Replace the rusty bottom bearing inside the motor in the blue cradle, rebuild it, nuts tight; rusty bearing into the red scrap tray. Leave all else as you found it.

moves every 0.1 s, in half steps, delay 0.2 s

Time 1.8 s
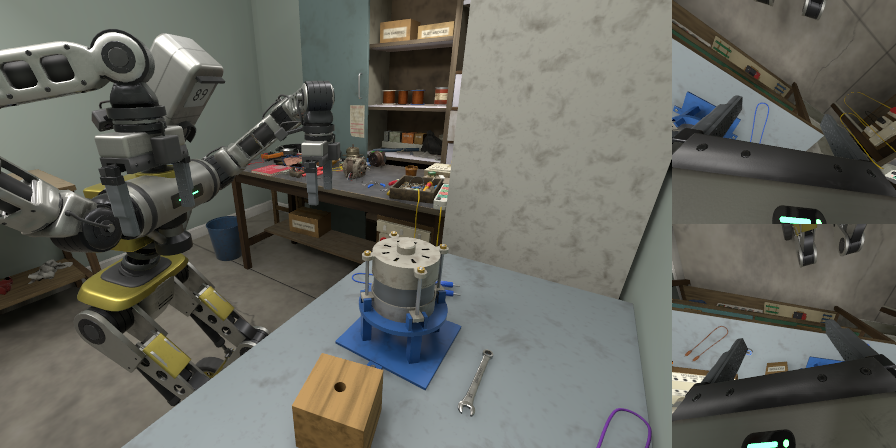C523 R432546369500600500524500597110e364507349 L489560437500600500524500597110e465518504

hold
R500496500 L500496500
R500488500e500488500 L500488500e500488500
R500478500e500476500 L500478500e500476500
R500468500e500466500 L500468500e500466500
R500458500e500460500 L500458500e500460500
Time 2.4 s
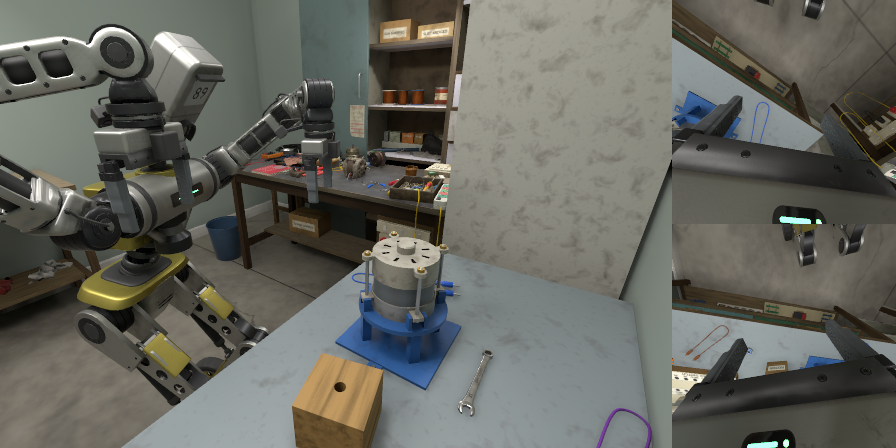C523 R432544369500600500524500597110e364506349 L489559437500600500524500597110e465517504

R500448500e500456502 L500448500e498456498
R500450500e500456502 L500450500e498456498
R500458500e500458500 L500458500e500458500
R500462500e500458500 L500460500e500460500
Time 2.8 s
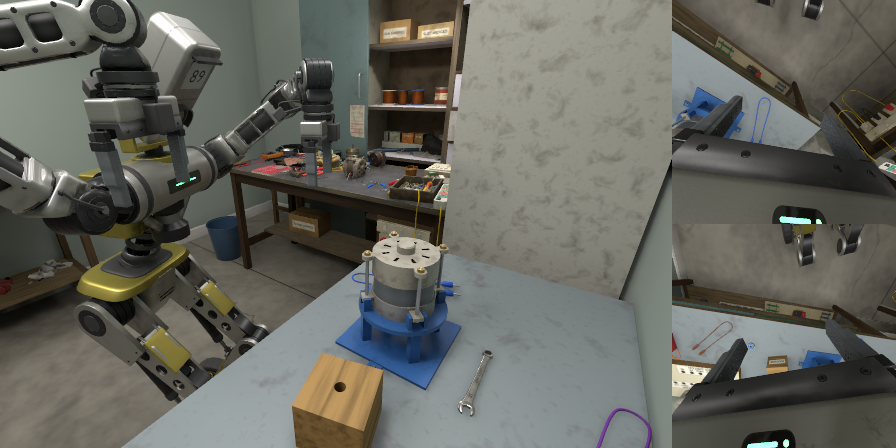C523 R432534369500600500524500597110e365497349 L489548437500600500524500597110e465508504

R500460500e500460500 L500460500e500460500
R500458500e500460500 L500458500e500460500
R500460500e500460500 L500462500e500460500
R500462500e500460500 L500462500e500460500
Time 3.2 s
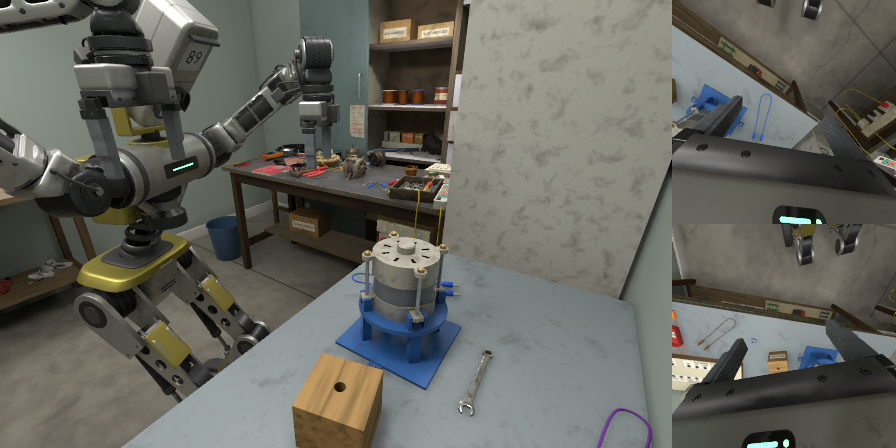C523 R432526369500600500524500597110e365488349 L489540437500600500524500597110e465499503

R500460500e500460500 L500460500e500460500
R500462500e500460498 L500460500e500460500
R500460500e500460500 L500460500e500460500
R500460500e500460500 L500460500e500460500
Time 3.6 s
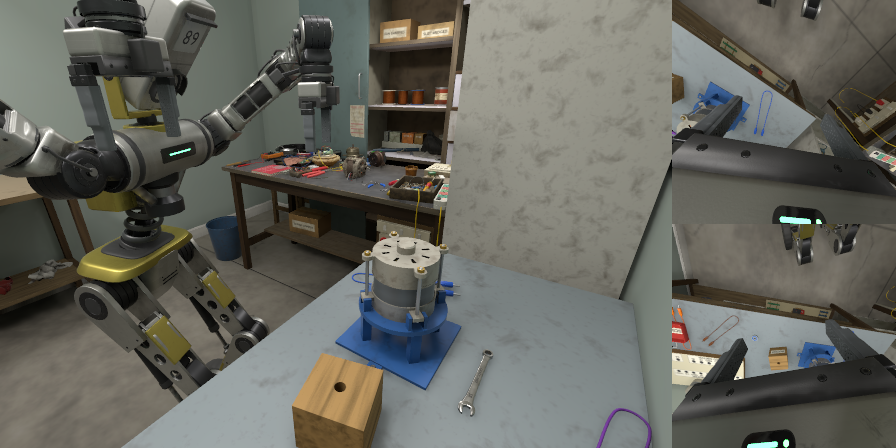C523 R432516369500600500524500597110e365479349 L489530437500600500524500597110e465490503

R500458500e500460500 L500460500e500460500
R500460500e500460500 L500460500e500460500
R500462500e500460500 L500462500e500460500
R500462500e500460500 L500462500e500460500
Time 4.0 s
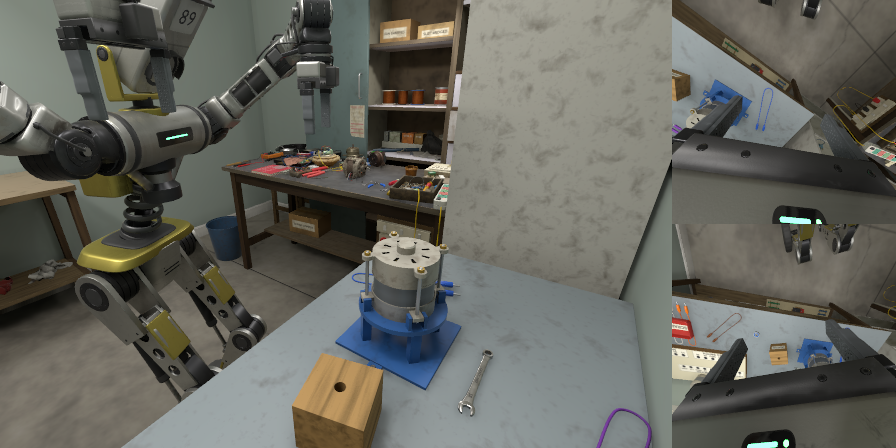C523 R432507369500600500524500597110e365470349 L489521437500600500524500597110e465481503

R500466500e500462498 L500466500e502462502
R500476500e499466496 L500476500e503466503
R500488500e499480496 L500488500e503480503
hold
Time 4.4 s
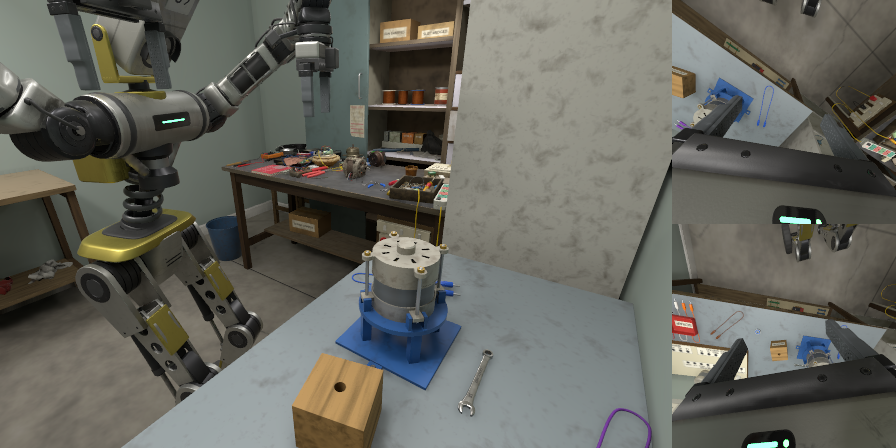C523 R432499369500600500524500597110e365462349 L489513437500600500524500597110e465473503

hold
L500498500
hold
hold
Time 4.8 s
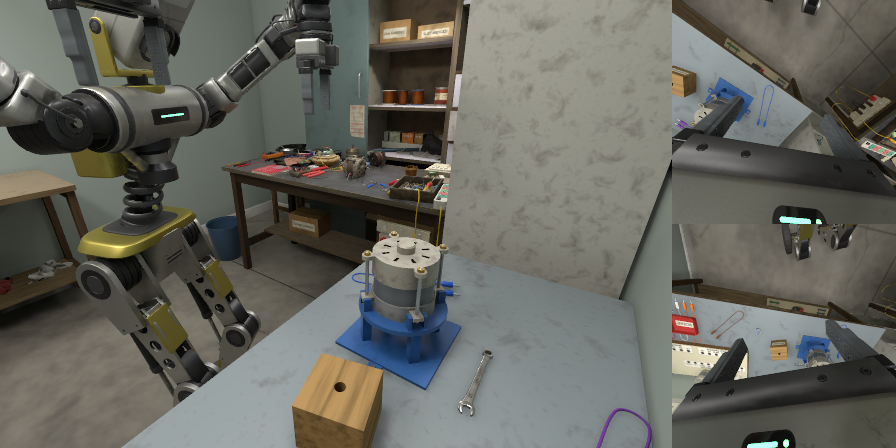C523 R432498369500600500524500597110e364459348 L489512437500600500524500597110e465470504

E492500
E468500
E435499
E405499
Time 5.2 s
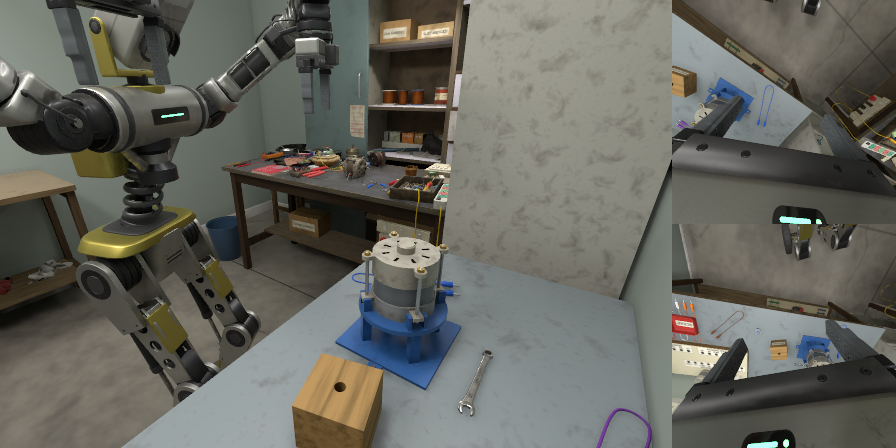C523 R432498369500600500524500597110e364459349 L489512437500600500524500597110e465470504

E388499
E389499
E410499
E443499
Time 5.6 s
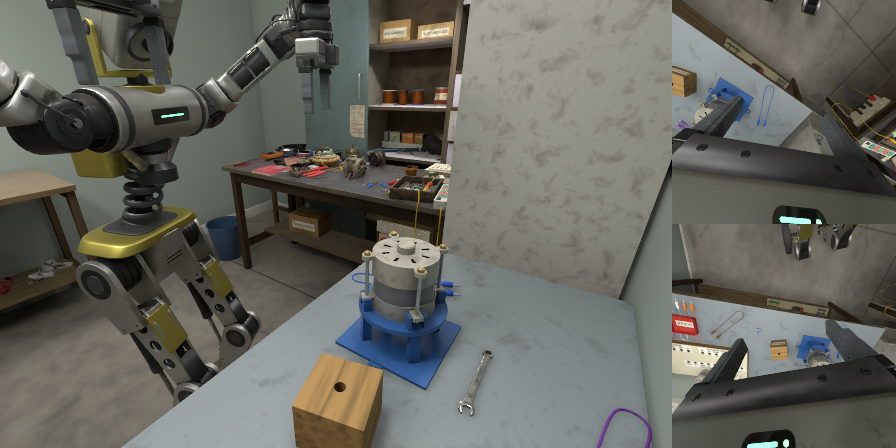C523 R432498369500600500524500597110e364459349 L489512437500600500524500597110e465470504

hold
hold
hold
hold
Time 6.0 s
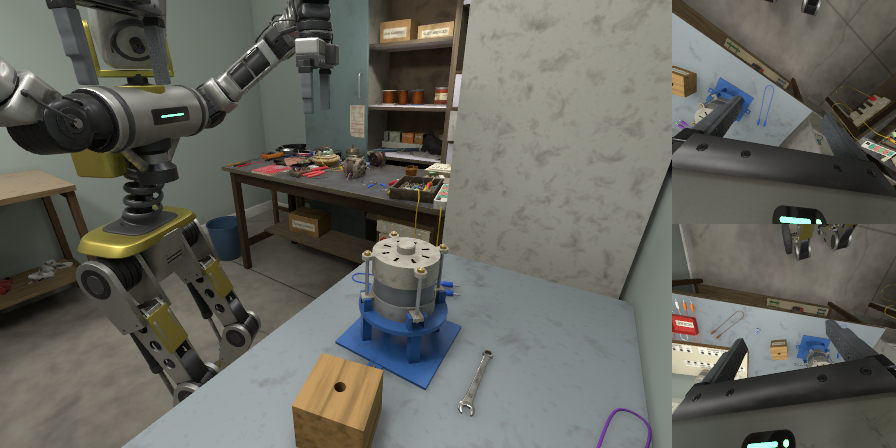C523 R432498369500600500524500597110e364459349 L489512437500600500524500597110e465470504

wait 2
B501500499
B508500495
B520500488
B535499479
R505502496 B547499472
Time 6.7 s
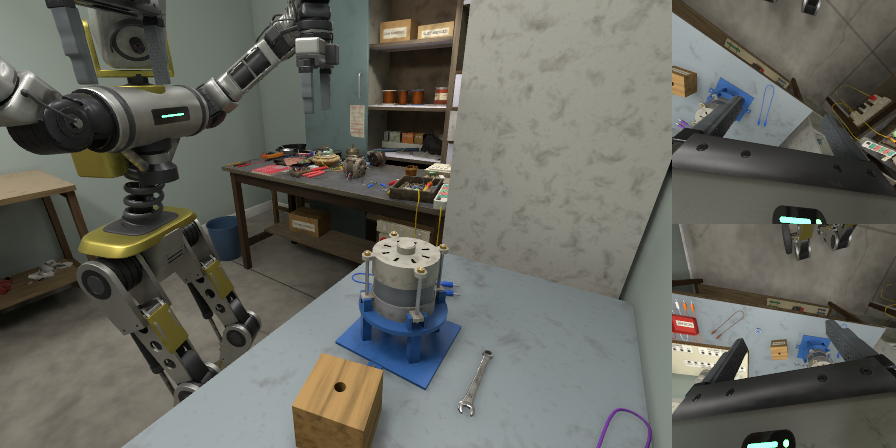C523 R432498369500600500525500597110e365459348 L490512436500600500525500597110e467470503

B555499467
B559498465
B558498465
L499500497 B554498467
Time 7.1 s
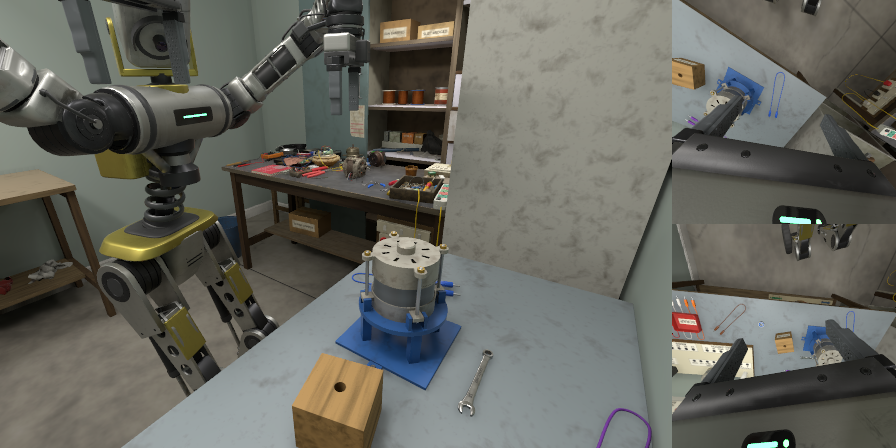C523 R443498359500600500533500595110e375459345 L507512422500600500533500595110e488470491

B546499472
B534499479
B520499487
R496498503 L496498503
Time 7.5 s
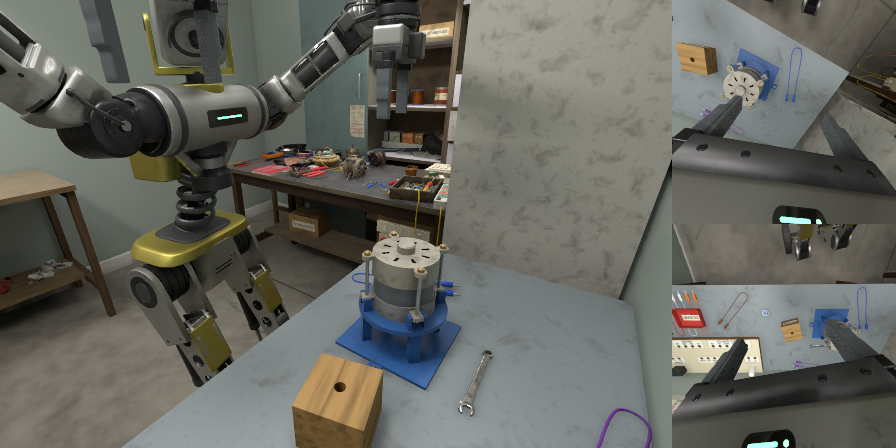C523 R455498347500600500541500591110e386459338 L524512404500600500541500591110e514470472

hold
L498498504
hold
hold
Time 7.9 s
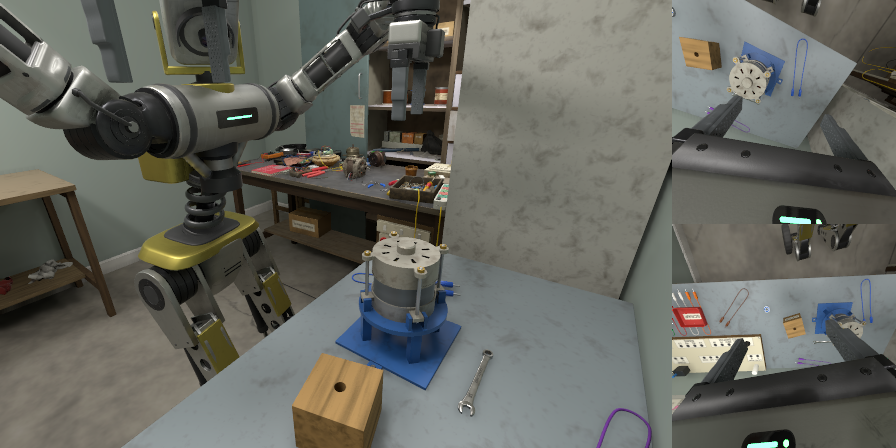C523 R459498343500600500544500590110e389459337 L529512398500600500544500590110e519470468

hold
hold
E504504
E521521
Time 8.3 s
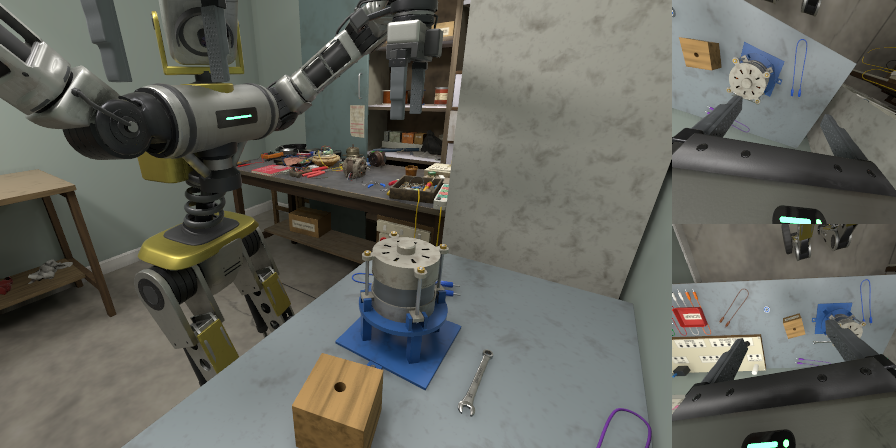C523 R459498343500600500544500590110e389459337 L529512398500600500544500590110e519470468

E543543
E556556
E548548
hold
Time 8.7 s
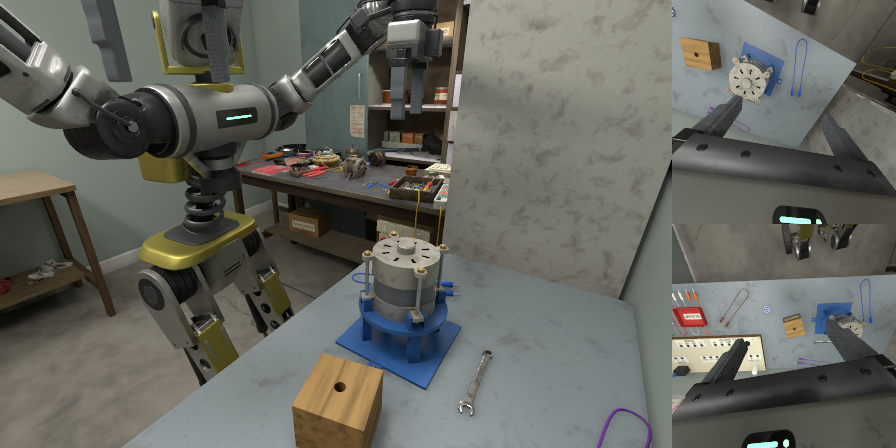C523 R459498343500600500544500590110e389459337 L529512398500600500544500590110e519470468

hold
hold
hold
hold
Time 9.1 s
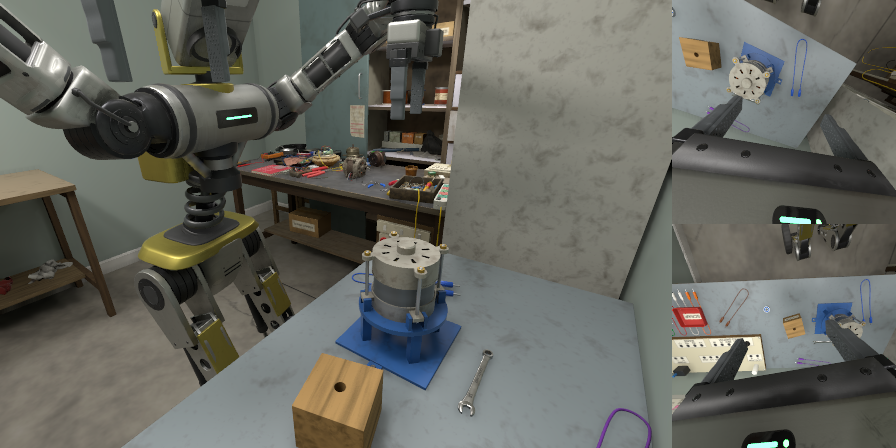C523 R459498343500600500544500590110e389459337 L529512398500600500544500590110e519470468

hold
L502502501
L508508506
L518518516
L535534530
L552550541
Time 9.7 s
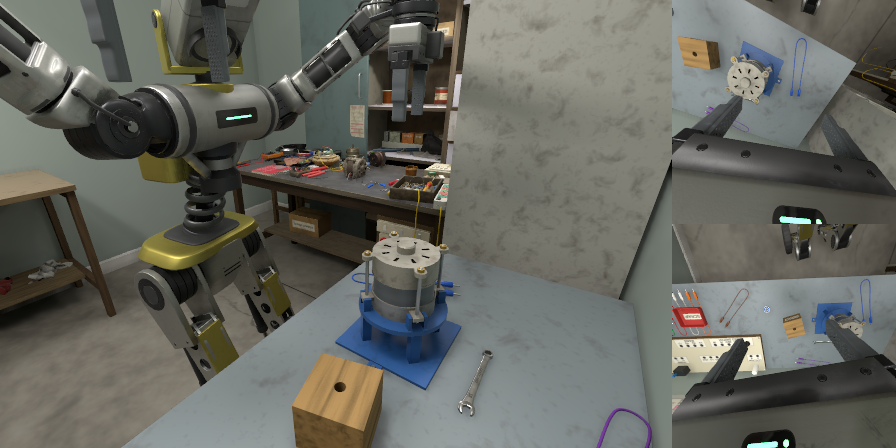C523 R459498343500600500544500590110e389459337 L530513399500600500544500590110e520471469

L564562552
L573570559
L576572562e521536549
L573570559
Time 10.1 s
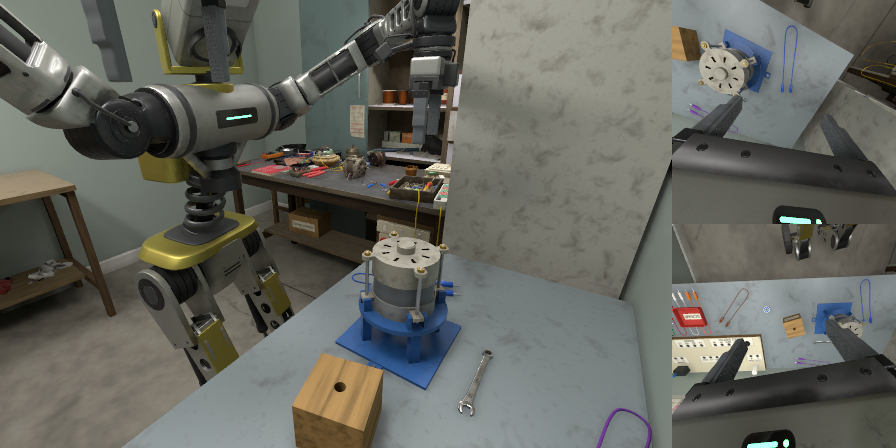C523 R459498343500600500544500590110e389459337 L542525409500600500544500590110e525476477

L567564554
L556556548
L541540535
L526522519
